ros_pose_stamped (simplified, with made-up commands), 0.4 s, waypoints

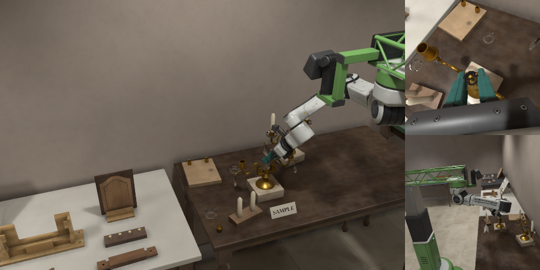R 679 284 965, 51 42 -75, 63 -78 0, 24. Base. Camera -653 1020 1947, 83 -27 -49, -33 -94 -3
pose: {position: {x: 0.6792, y: 0.2836, z: 0.9647}, orientation: {x: -0.883, y: -0.313, z: -0.330, w: 0.118}}
gripper: {position: 0.0235}
base: {forward: 0.0000, left: 0.0000, turn_left: 0.000}

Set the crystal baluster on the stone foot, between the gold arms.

pose: {position: {x: 0.6787, y: 0.2836, z: 0.9644}, orientation: {x: -0.883, y: -0.313, z: -0.329, w: 0.119}}
gripper: {position: 0.0345}
